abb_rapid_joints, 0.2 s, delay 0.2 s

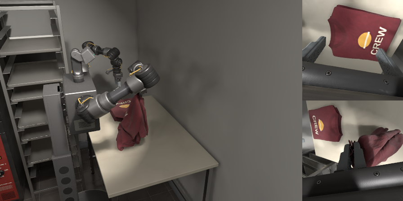R joints 126 22 -99 122 -48 11 8, 443 4 392, 18 50 -85, 27 -85 -44, 8. L joints 146 64 -136 126 -83 21 144, 382 445 301, 0 0 -100, -1 100 0, 110. Torso joints 790. Base. Camera -16 -1478 1079, 31 85 -43, 94 -34 1
T_ROB_R: MoveAbsJ [125.8,21.8,-99.5,121.9,-47.9,11.1,8.1], vmax, fine, tool0;
T_ROB_R: g_MoveTo 8.0;
T_ROB_L: MoveAbsJ [146.4,64.1,-136.1,125.9,-82.8,21.4,144.3], vmax, fine, tool0;
T_ROB_L: g_MoveTo 110.0;
Set_torso [790.1];
Set_base [0.0,0.0,0.0];

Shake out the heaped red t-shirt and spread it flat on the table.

T_ROB_R: MoveAbsJ [129.6,28.8,-94.6,120.3,-43.6,17.6,-4.4], vmax, fine, tool0;
T_ROB_R: g_MoveTo 5.2;
T_ROB_L: MoveAbsJ [146.5,64.2,-136.1,126.0,-82.8,21.4,144.3], vmax, fine, tool0;
Set_base [-0.1,0.0,0.0];
